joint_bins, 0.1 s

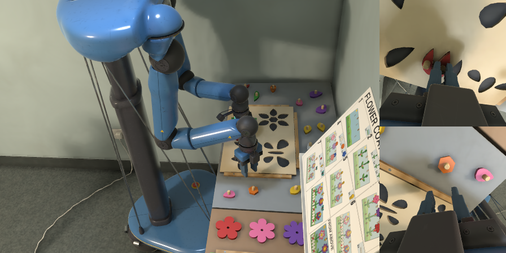R joints 20 -16 128 0 -112 42, 310 -300 72, 0 0 -100, -89 -46 0, 35. L joints -49 3 102 0 -105 47, 327 -65 36, 0 0 -100, -4 -100 0, 11. Torso joints 665. Base. Camera 133 -1282 1185, -1 76 -65, 99 -9 -13

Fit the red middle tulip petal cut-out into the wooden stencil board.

128 128 128 128 128 128 94 128 128 127 128 129 128 1 128 128 128 128
